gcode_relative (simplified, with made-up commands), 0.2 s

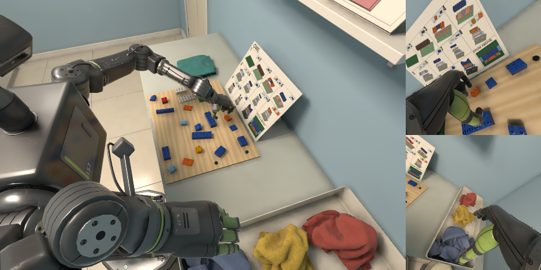R 370 -261 414, 0 0 -100, 100 0 0, 96, tips 15 -12 123, 21 106 124, 4 106 125, -13 107 122, -28 104 102. L 561 299 75, 0 -1 -100, -97 -24 1, 35, tips 16 -11 117, 16 -77 110, 7 -43 74, -10 -40 66, -22 -39 60. Base. Camera 377 -349 820, 7 59 -80, 99 -16 -3

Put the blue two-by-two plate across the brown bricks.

T1 G91 G1 X0.5 Y-0.5 Z-0.2
T2 G91 G1 X29.3 Y-18.6 Z-14.1 A0.1 B-0.1 C1.6 S26.2
T2 M100 (thumb) 0.4 -3.5 -1.5
T2 M100 (index) 0.2 1.6 0.6
